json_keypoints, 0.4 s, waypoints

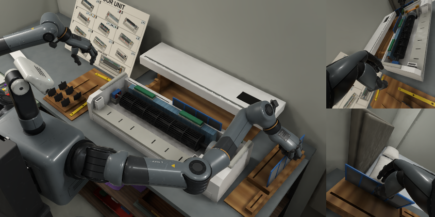R 586 -697 130, 20 -14 -97, -20 -98 10, 24, tips 17 26 124, 25 67 124, 6 67 124, -13 40 67. L 515 209 255, 3 0 -100, -66 75 -2, 35, tips 17 -21 124, 26 -73 125, 6 -73 124, -13 -41 66. Base. Camera -378 -718 1165, 62 37 -69, 51 -86 0
{"right": {"points": [562.2, -680.5, 246.6, 590.5, -675.8, 128.0, 581.8, -719.2, 132.5], "thumb": [16.6, 26.2, 123.8], "index": [25.4, 67.1, 124.3], "middle": [5.6, 67.2, 124.5], "ring": [-13.1, 40.4, 66.7]}, "left": {"points": [510.8, 209.2, 375.3, 496.4, 229.9, 254.8, 533.0, 188.4, 256.0], "thumb": [16.7, -20.7, 124.1], "index": [25.9, -72.6, 124.8], "middle": [5.6, -72.6, 124.4], "ring": [-13.1, -40.5, 66.5]}, "base": [0.0, 0.0, 0.000]}

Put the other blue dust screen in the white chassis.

{"right": {"points": [562.2, -680.6, 242.4, 590.5, -676.8, 123.9, 582.2, -718.3, 128.2], "thumb": [16.6, 29.2, 123.8], "index": [25.1, 65.1, 124.2], "middle": [5.6, 64.7, 124.5], "ring": [-13.3, 40.4, 66.2]}, "left": {"points": [510.2, 209.7, 374.6, 495.4, 231.0, 254.2, 532.0, 189.2, 255.2], "thumb": [17.2, -20.7, 123.6], "index": [26.3, -72.8, 124.9], "middle": [5.6, -73.4, 124.2], "ring": [-13.3, -40.5, 65.6]}}
